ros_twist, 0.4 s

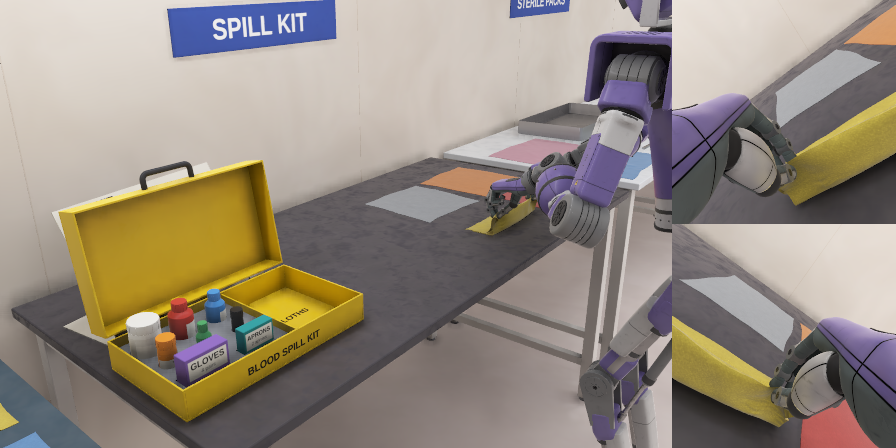R 391 -106 58, 32 1 -95, 95 -1 32, 0, tips 17 43 123, 24 54 125, 7 52 124, -10 43 56. L 391 95 59, 31 0 -95, -95 1 -31, 0, tips 16 -43 122, 23 -57 125, 6 -55 124, -10 -43 56. Base. Camera -406 1584 649, 64 -68 -35, -74 -68 -4

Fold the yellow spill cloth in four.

right_twist: {linear: {x: -0.068, y: 0.000, z: -0.057}, angular: {x: -0.01, y: -0.21, z: 0.00}}
right_gripper: {position: 0.000}
right_thumb: {thumb_x: 0.000, thumb_y: 0.000, thumb_z: 0.000}
right_index: {index_x: 0.000, index_y: 0.000, index_z: 0.000}
right_middle: {middle_x: -0.001, middle_y: -0.003, middle_z: -0.002}
right_ring: {ring_x: 0.000, ring_y: 0.000, ring_z: 0.000}
left_twist: {linear: {x: -0.067, y: 0.001, z: -0.057}, angular: {x: -0.01, y: -0.21, z: 0.00}}
left_gripper: {position: 0.000}
left_thumb: {thumb_x: 0.000, thumb_y: 0.000, thumb_z: 0.000}
left_index: {index_x: 0.000, index_y: 0.000, index_z: 0.000}
left_middle: {middle_x: 0.000, middle_y: 0.000, middle_z: 0.000}
left_ring: {ring_x: 0.000, ring_y: 0.000, ring_z: 0.000}
cmd_vel: {linear: {x: 0.000, y: 0.000}, angular: {z: 0.000}}
